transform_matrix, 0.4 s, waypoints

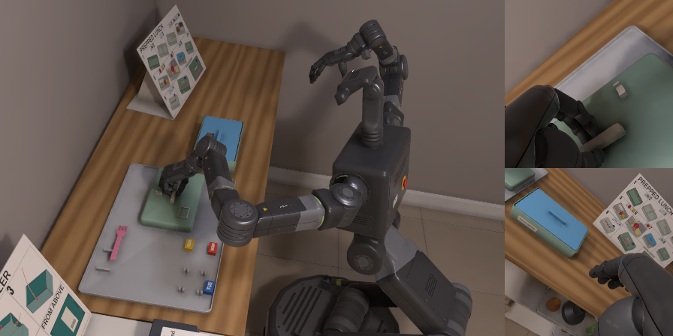R 311 -274 282, 0 -1 -100, 94 34 0, 96, tips 15 -12 123, 21 106 124, 4 106 125, -13 107 122, -28 104 102. L 582 277 48, -1 0 -100, -94 -34 1, 10, tips 15 -34 125, 23 -60 125, 7 -59 126, -10 -40 66, -21 -39 60. Base. Camera -129 1528 1321, 27 -73 -62, -89 -44 12
right matrix: -0.338 0.941 0.000 0.311 0.941 0.338 -0.006 -0.274 -0.006 -0.002 -1.000 0.282; gripper: 0.096; thumb: 0.015 -0.012 0.123; index: 0.021 0.106 0.124; middle: 0.004 0.106 0.125; ring: -0.013 0.107 0.122; little: -0.028 0.104 0.102
left matrix: 0.344 -0.939 -0.006 0.582 -0.939 -0.344 0.002 0.277 -0.004 0.005 -1.000 0.048; gripper: 0.010; thumb: 0.015 -0.034 0.125; index: 0.023 -0.060 0.125; middle: 0.007 -0.059 0.126; ring: -0.010 -0.040 0.066; little: -0.021 -0.039 0.060
base: 0.000 0.000 0.000

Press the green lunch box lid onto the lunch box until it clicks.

right matrix: -0.338 0.941 -0.001 0.311 0.941 0.338 -0.005 -0.274 -0.005 -0.002 -1.000 0.282
left gripper: 0.000; thumb: 0.016 -0.044 0.122; index: 0.023 -0.057 0.124; middle: 0.006 -0.054 0.124; ring: -0.010 -0.041 0.064; little: -0.021 -0.039 0.058
